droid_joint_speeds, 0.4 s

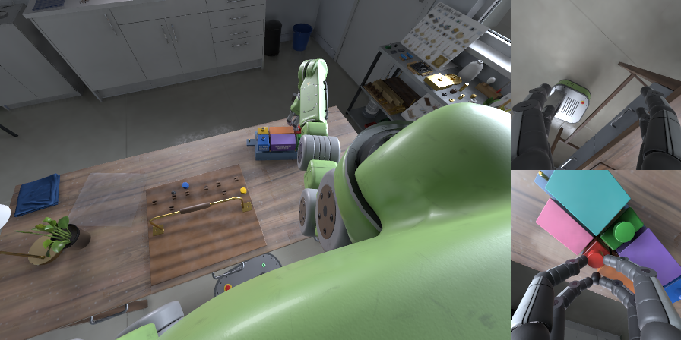R joints 35 18 52 32 138 123 -3, 528 -501 129, 5 -1 -100, -27 96 -2, 20, tips 19 -18 146, 18 18 146, -18 12 144, -18 -13 144. L joints 93 -18 70 59 123 144 -123, 63 597 125, 0 0 -100, 89 45 0, 126, tips 18 74 147, 18 -74 147, -18 -74 147, -18 74 147. Torso joints 808. Base. Head -30 60. Camera 90 -33 778, 43 -25 -87, -50 -87 0

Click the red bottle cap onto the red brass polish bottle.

[0.01, 0.00, -0.01, 0.00, 0.03, -0.01, -0.02, 0.82, 0.000, -0.040, 0.015, 0.000, 0.050, 0.017, 0.000, 0.035, 0.012, 0.000, -0.035, 0.012, 0.00, 0.00, 0.00, 0.00, 0.00, 0.00, 0.00, 0.00, 0.000, 0.000, 0.000, 0.000, 0.000, 0.000, 0.000, 0.000, 0.000, 0.000, 0.000, 0.000, 0.000, 0.000, 0.000, 0.000, 0.00, 0.00]
